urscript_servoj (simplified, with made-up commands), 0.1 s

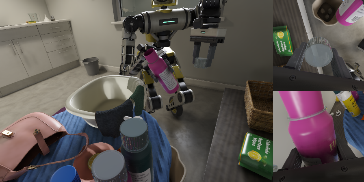R joints 8 13 -15 130 -14 -59 -124, 515 -193 752, 98 -3 -19, -12 -86 -50, 58. L joints 120 -1 -123 65 -48 68 159, 523 -38 779, 10 -13 -99, -95 -30 -6, 49. Torso joints 143. Camera 1009 -389 980, -86 15 -49, 22 97 -8
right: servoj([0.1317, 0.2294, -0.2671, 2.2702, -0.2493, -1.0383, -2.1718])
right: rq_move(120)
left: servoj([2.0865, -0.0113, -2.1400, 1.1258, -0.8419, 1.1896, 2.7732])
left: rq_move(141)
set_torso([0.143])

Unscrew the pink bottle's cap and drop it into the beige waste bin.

right: servoj([0.1414, 0.2154, -0.1166, 2.3149, -0.0908, -1.1146, -2.1032])
right: rq_move(137)
left: servoj([2.0036, 0.0052, -2.1719, 1.2162, -0.9187, 0.9512, 2.8062])
left: rq_move(157)
